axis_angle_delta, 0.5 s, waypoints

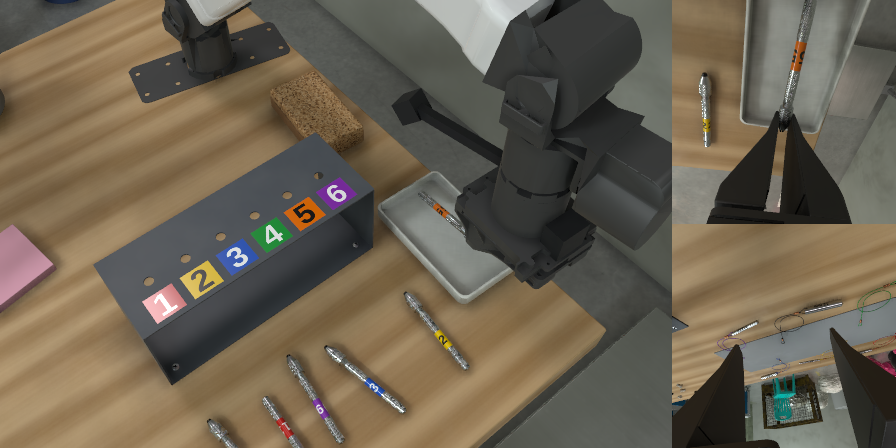R 311 -292 122, 47 4 -88, -3 100 3, 75. L 467 432 52, 2 1 -100, -15 99 0, 9. Camera 739 170 601, -52 22 -83, 44 90 -3

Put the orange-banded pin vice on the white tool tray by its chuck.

left position: 0.2 0.1 -1.9; rotation: -0.28 0.95 0.14 2.8; gripper: 0.4
